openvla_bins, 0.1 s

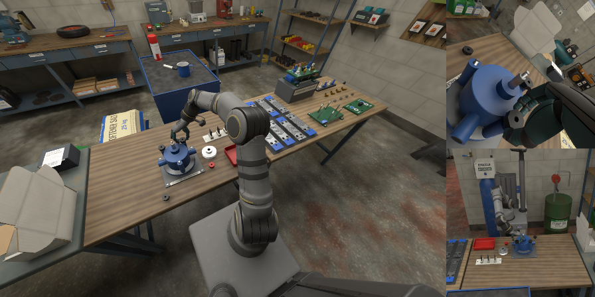R -195 -44 712, 0 63 78, -94 28 -22, 29, tips 13 18 104, 20 60 105, 5 60 105. Base. Camera 659, 0 -63 -78

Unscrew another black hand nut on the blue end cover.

128 128 128 128 153 159 122 128 128 128 128 128 128 128 128 128 128 128 128
